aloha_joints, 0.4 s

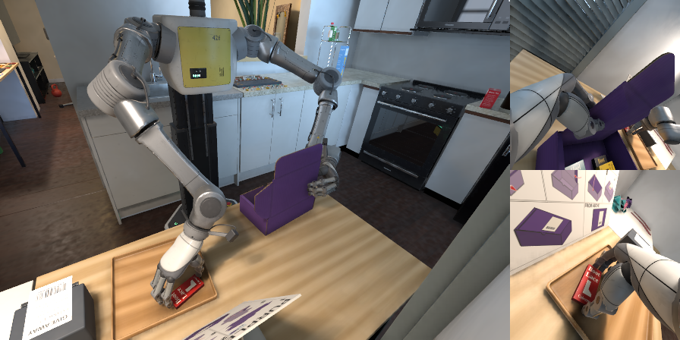R joints 74 36 -118 68 66 -66 141, 728 -355 820, 0 0 -100, 25 -97 0, 78, tips 11 3 134, 25 97 135, 7 97 135, -11 91 131. L joints 55 50 -98 85 73 34 81, 680 118 933, -3 -98 -18, -100 3 0, 3, tips 15 -28 134, 24 -47 133, 7 -48 133, -11 -52 132. Torso joints 830. Base. Camera 1098 -416 1397, -69 49 -53, 55 83 5
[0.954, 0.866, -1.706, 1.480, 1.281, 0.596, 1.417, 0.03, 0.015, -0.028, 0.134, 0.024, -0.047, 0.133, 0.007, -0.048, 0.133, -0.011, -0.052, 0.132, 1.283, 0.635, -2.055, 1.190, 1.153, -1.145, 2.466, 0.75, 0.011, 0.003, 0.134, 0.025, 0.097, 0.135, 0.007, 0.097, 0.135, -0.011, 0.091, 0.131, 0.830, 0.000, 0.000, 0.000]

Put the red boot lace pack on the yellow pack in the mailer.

[0.953, 0.867, -1.706, 1.482, 1.281, 0.596, 1.414, 0.00, 0.016, -0.058, 0.124, 0.020, -0.036, 0.127, 0.004, -0.036, 0.124, -0.011, -0.052, 0.132, 1.396, 0.771, -2.069, 1.467, 1.045, -1.161, 2.452, 0.61, 0.012, 0.036, 0.131, 0.023, 0.075, 0.134, 0.007, 0.086, 0.134, -0.011, 0.090, 0.131, 0.830, 0.000, 0.000, 0.000]
